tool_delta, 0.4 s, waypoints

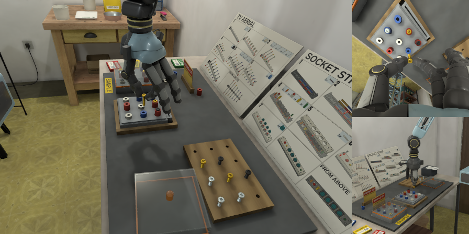R -67 345 550, 4 100 -2, 87 -4 -49, 9, tips 0 -18 175, 30 95 177, 0 15 178, -30 95 176. Camera 483, 5 61 79, 100 -7 0

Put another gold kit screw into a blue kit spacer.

R500495502500500500491t500506498i500500500m500489496r500500500
